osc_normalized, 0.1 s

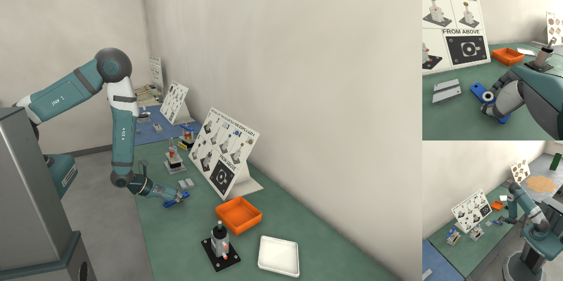R 117 -426 14, 48 -34 -81, -57 -82 0, 19, tips 16 22 124, 16 67 124, 6 44 68. Base. Camera -609 -437 587, 89 -17 -41, -20 -98 -3

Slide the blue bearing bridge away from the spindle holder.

[0.006, 0.019, 0.010, 0.000, 0.000, 0.000, 0.95, 0.000, 0.000, 0.000, 0.000, 0.000, 0.000, 0.000, 0.000, 0.000, 0.000, 0.000, 0.000]
